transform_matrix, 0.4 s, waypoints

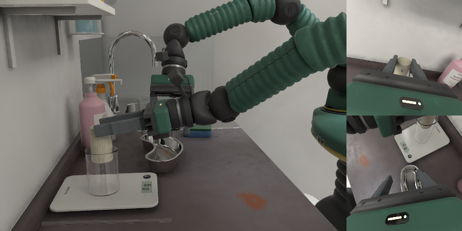R 612 22 109, 8 45 -89, 98 -18 0, 80. L 749 174 162, 98 0 -18, 0 -100 0, 45. Camera 594 886 359, 1 -97 -24, -100 -1 -1
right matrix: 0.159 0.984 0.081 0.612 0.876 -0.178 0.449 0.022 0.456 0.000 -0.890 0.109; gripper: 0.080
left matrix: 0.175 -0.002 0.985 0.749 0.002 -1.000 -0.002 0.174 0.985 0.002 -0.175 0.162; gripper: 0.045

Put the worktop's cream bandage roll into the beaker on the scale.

right matrix: 0.158 0.984 0.081 0.611 0.876 -0.178 0.449 0.023 0.456 0.000 -0.890 0.109
left matrix: 0.176 -0.002 0.984 0.749 0.002 -1.000 -0.002 0.175 0.984 0.003 -0.176 0.130; gripper: 0.037
